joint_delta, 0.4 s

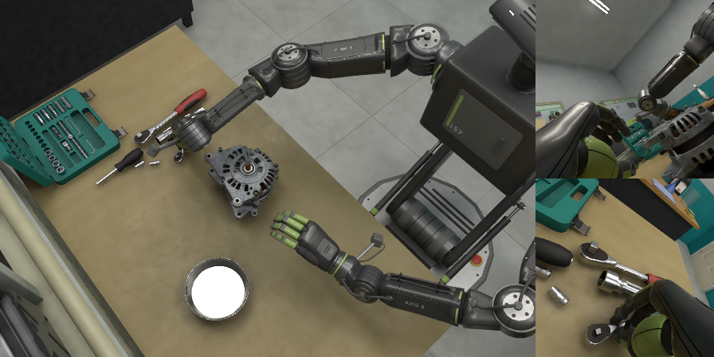R joints 74 44 -75 47 45 -96 107, 554 -539 768, 0 1 -100, -27 -96 -1, 0, tips 16 44 123, 28 56 126, 5 41 121, -10 43 55, -22 42 50. L joints 76 19 -103 77 54 30 24, 530 -151 872, 23 -84 -49, -12 48 -87, 29, tips 15 -34 125, 21 -78 125, 4 -78 126, -12 -78 122, -30 -79 109. Torso joints 298. Camera 855 181 1968, -30 -37 -88, -76 65 -1

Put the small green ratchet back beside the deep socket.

R500500500500500500500503t493487500i495509501m499496498r500500500l500500500 L500500500500500500500499t500500500i500500500m500500500l500501500
